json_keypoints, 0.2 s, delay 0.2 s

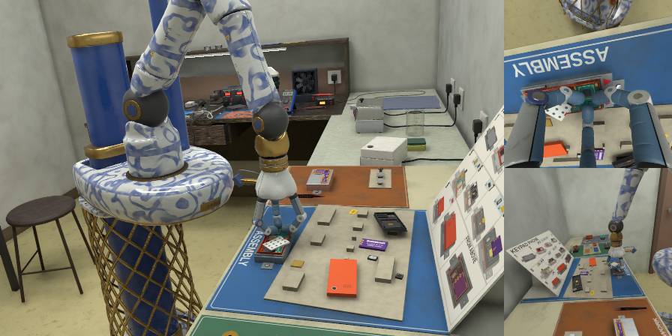R 399 94 24, 0 0 -100, 14 99 0, 13, tips 0 -14 133, 13 7 133, -13 7 133. Base. Camera 1035 -498 474, -73 61 -32, 66 74 -10
{"arm": {"points": [399.8, 93.8, 143.9, 396.9, 77.6, 23.9, 401.5, 110.1, 23.9], "thumb": [0.0, -14.0, 132.9], "index": [12.7, 7.4, 133.0], "middle": [-12.8, 7.0, 132.9]}, "base": [0.0, 0.0, 0.000]}

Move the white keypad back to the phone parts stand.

{"arm": {"points": [399.0, 94.3, 160.7, 396.1, 78.4, 40.7, 400.6, 110.1, 40.6], "thumb": [0.0, -14.0, 132.2], "index": [11.8, 7.5, 133.1], "middle": [-12.7, 7.0, 133.4]}, "base": [-0.1, 0.1, 0.000]}
